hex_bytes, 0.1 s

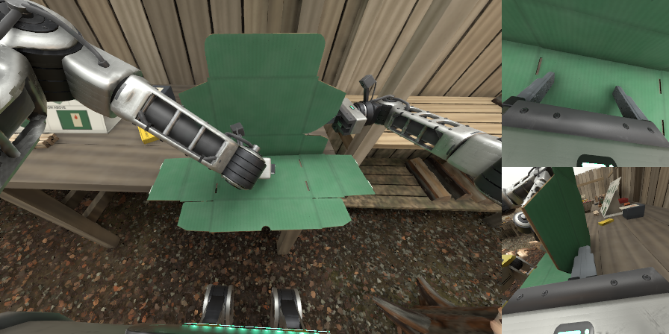R 166 261 409, -99 7 -8, -8 0 100, 0. L -9 370 324, 1 75 66, 100 0 -2, 110. Base. Head 3 48. Camera 1208, 0 75 66, 100 0 0

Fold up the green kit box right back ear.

7809117ED7047C5814FFB80A80080680173F7FE000800800800800800
